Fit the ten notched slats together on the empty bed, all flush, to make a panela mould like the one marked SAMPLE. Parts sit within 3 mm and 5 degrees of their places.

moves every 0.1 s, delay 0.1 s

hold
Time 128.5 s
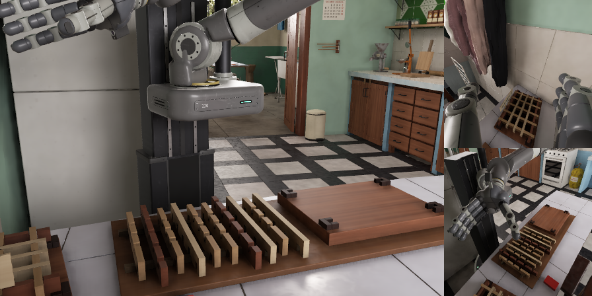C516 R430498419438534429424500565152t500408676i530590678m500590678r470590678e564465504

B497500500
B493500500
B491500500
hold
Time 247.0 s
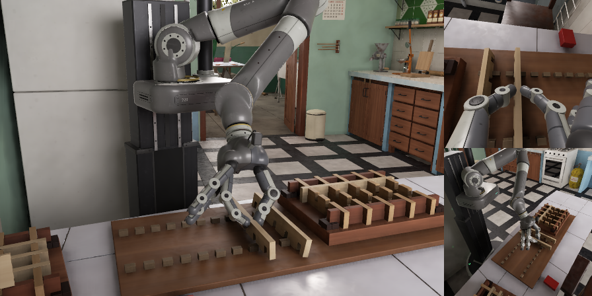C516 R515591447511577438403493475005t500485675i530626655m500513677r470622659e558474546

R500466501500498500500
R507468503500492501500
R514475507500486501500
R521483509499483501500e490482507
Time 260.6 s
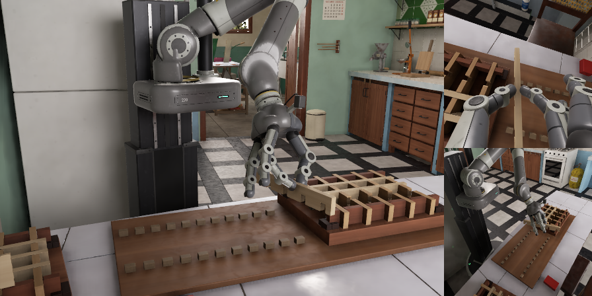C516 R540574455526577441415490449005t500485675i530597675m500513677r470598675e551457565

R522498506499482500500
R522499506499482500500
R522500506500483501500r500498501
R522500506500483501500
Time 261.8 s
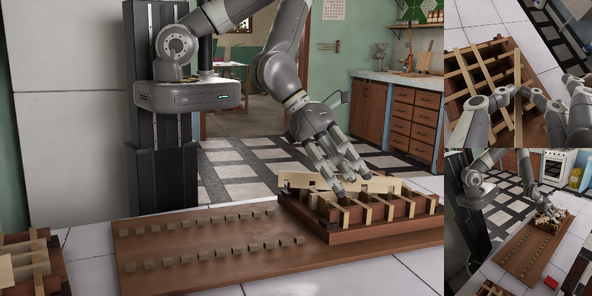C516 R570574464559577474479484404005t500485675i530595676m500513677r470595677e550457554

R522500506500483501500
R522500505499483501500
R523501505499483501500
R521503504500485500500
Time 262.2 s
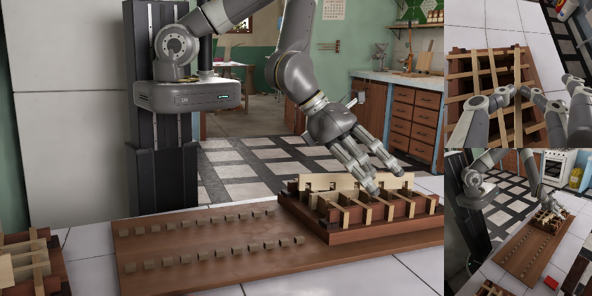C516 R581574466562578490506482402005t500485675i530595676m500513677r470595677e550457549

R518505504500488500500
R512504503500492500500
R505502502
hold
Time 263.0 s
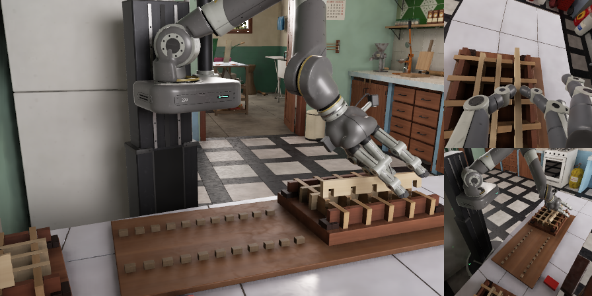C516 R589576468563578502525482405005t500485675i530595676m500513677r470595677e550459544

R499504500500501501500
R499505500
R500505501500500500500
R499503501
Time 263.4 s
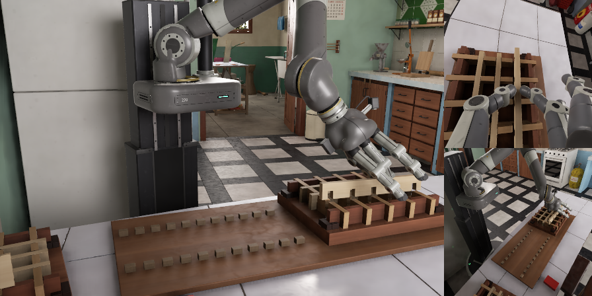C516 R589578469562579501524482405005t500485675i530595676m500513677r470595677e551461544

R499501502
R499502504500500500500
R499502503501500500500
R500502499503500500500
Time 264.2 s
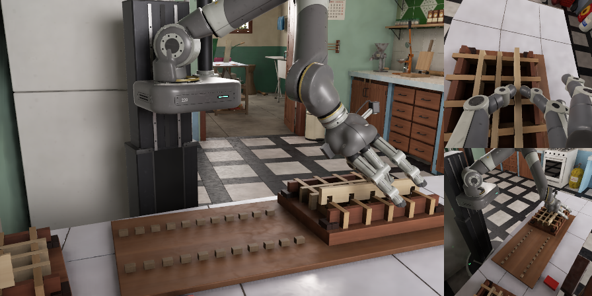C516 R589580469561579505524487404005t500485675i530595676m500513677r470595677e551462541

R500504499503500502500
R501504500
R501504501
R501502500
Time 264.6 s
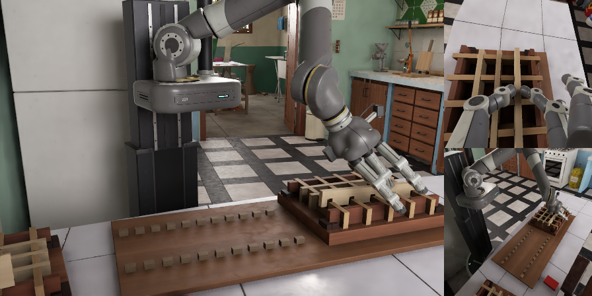C516 R589582468559580509525492403005t500485675i530595676m500513677r470595677e552465539

R502501500
R503500501
R502500501
R500501500501500499500
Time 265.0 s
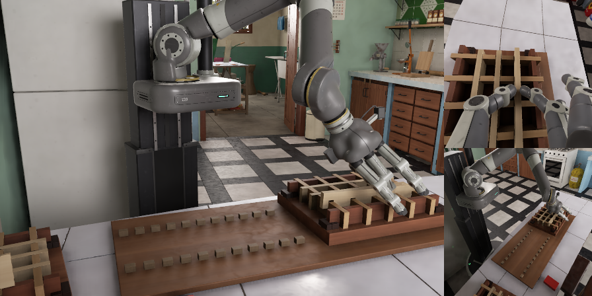C516 R590583468559580509525492403005t500485675i530595676m500513677r470595677e553465539

R498502499
R497502499500500499500
R497502500500500499500
R499503500
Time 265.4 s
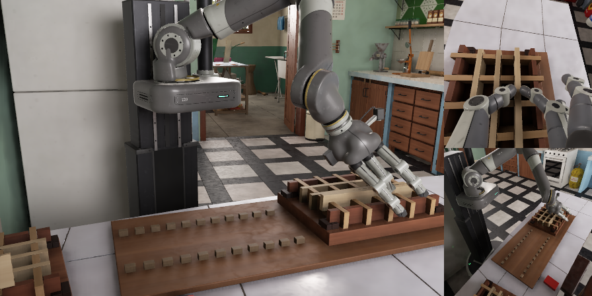C516 R589584468560579509524493403005t500485675i530595676m500513677r470595677e552466538

R501505500
R501505500
R500505500
R499505500
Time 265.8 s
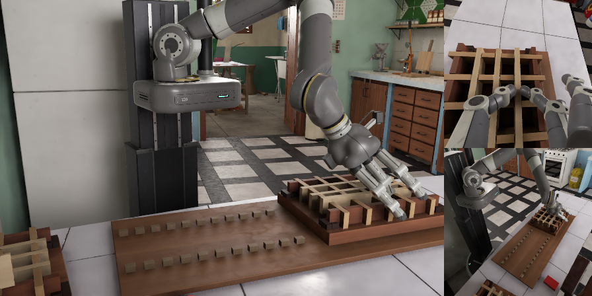C516 R590585468561579510524493403005t500485675i530595676m500513677r470595677e553467537

R499504500
hold
hold
R500501500t500520490m500469483
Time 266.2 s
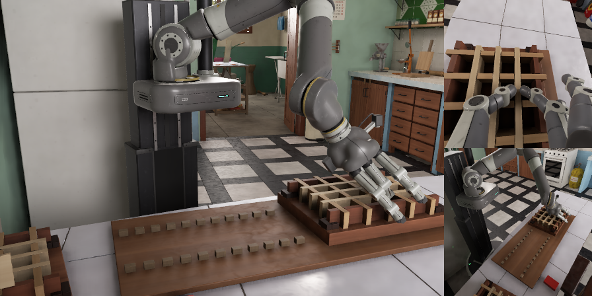C516 R589587468561579509524493403005t500485675i530595676m500513677r470595677e553468537

Rt500506498m500490497
Rt500499500m500501500
Rt500498500m500502500
Rt500497500m500503500
Rt500496500i500502499m500504500r500502499
Rt500489501i500514493m500510500r500516491
Rt500486501i500520489r500521488
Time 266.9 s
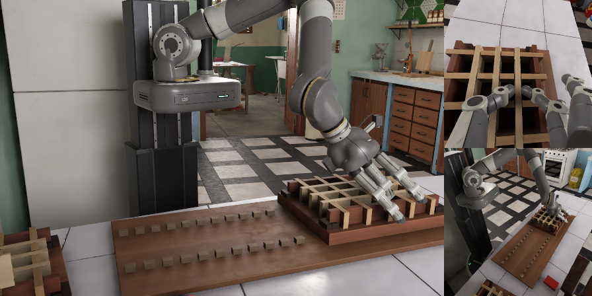C516 R589587468561579509524493403011t500482675i530595676m500517678r470595677e553468536

Rt500485501i500517490m500508500r500520487
Rt500486501i500515489m500508501r500515489
R499499501t500487502i500512491m500508502r500510492
R498488502t500486502i500509493m500510502r500507494
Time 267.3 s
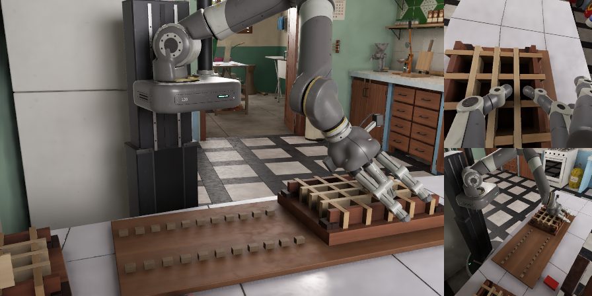C516 R590587468561579509524493403021t500476674i530615665m500520676r470617663e553468536

R496476502i500505496m500509502
R491465500500500499500t500492502m500502501r500502498e489477506
R485461498t500502501m500498500e485474504
R481464497501500499500t500508500i500501499m500496500r500501499e483473500
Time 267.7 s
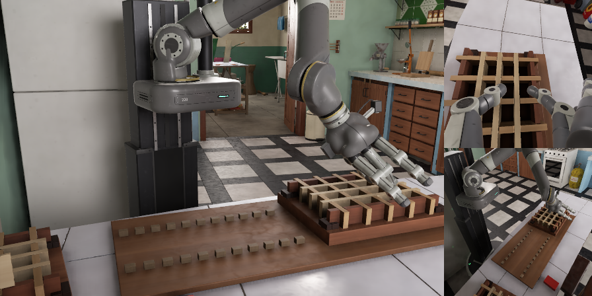C516 R587577468561579509524492403043t500463676i530624658m500530678r470623658e550461539

R480468496e483476498
R482473496501499499500t500506499e485481497
R485479497
R492489499
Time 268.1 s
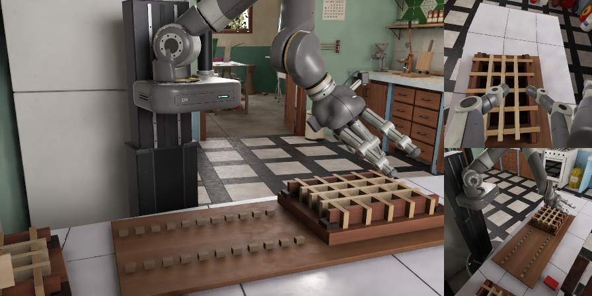C516 R579563467562578510524493403032t500470676i530625657m500526678r470624657e543450539

hold
Rt500501500
hold
hold
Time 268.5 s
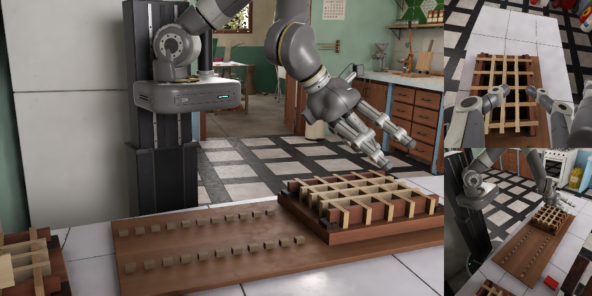C516 R577560467562578510525493403031t500471676i530625657m500526678r470624657e541448539

hold
hold
hold
hold
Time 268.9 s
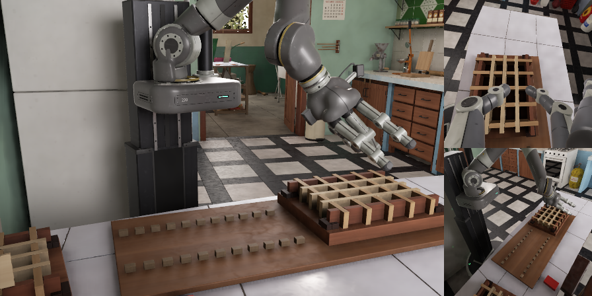C516 R577560466562578510525493403030t500472676i530625657m500526678r470624657e541448539

hold
hold
hold
hold
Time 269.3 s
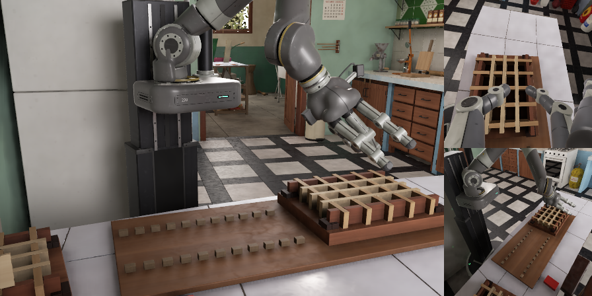C516 R577560466562578510525493403030t500472676i530625657m500526678r470624657e541448539

done
